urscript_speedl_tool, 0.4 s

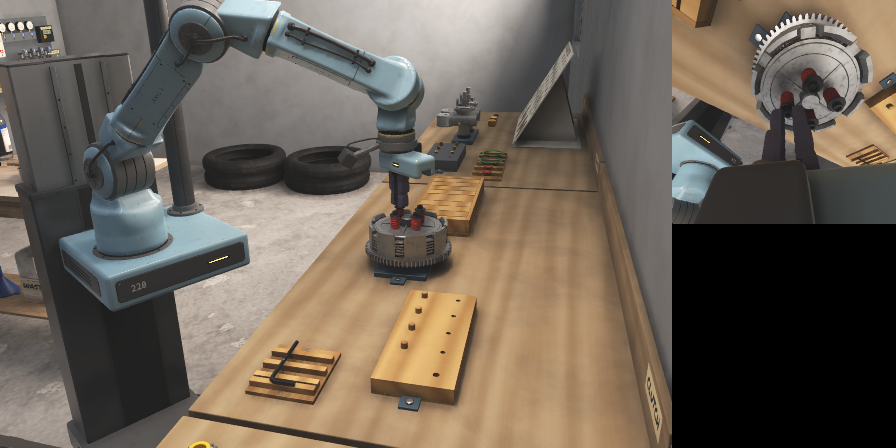R 92 346 1037, 1 100 0, 54 0 -84, 9. Base. Camera 460, -2 35 94, 100 5 0

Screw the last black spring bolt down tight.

speedl(in_tool([0.009, 0.004, 0.000, -0.01, 0.00, 2.04]), a=5)
rq_move(255)
set_base([0.000, 0.000, 0.000])
